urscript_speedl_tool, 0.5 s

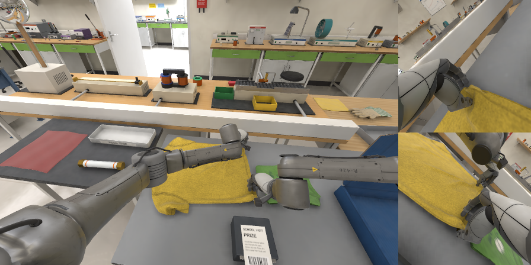R 226 611 326, 0 100 0, -12 0 99, 36, tips 14 24 134, 25 77 135, 6 75 135, -11 75 132. L 224 613 600, 10 99 14, -59 17 -79, 37, tips 14 -24 134, 25 -77 135, 7 -77 135, -11 -76 131. Base. Head 9 40. Camera 636, 0 65 76, 100 0 0

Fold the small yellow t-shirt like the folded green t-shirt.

speedl(in_tool([-0.002, 0.000, -0.012, 0.00, 0.00, 0.00]), a=5) # right
rq_move(160) # right
set_thumb([0.001, 0.001, 0.000]) # right
set_index([0.000, 0.003, 0.000]) # right
set_middle([0.000, 0.002, 0.000]) # right
set_ring([0.000, 0.010, -0.001]) # right
speedl(in_tool([0.002, -0.004, -0.013, 0.00, 0.00, 0.00]), a=5) # left
rq_move(158) # left
set_thumb([-0.001, 0.000, 0.000]) # left
set_index([-0.001, -0.004, 0.000]) # left
set_middle([0.000, -0.006, 0.000]) # left
set_ring([0.000, -0.007, 0.000]) # left
set_base([0.000, 0.000, 0.000])
set_head([0.00, 0.00])
